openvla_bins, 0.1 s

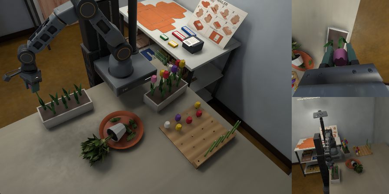R -569 -47 1046, -19 77 61, -83 -46 32, 34. Base. Camera 1058, 5 -64 -77

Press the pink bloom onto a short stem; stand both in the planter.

128 129 130 128 128 128 75 128 128 128
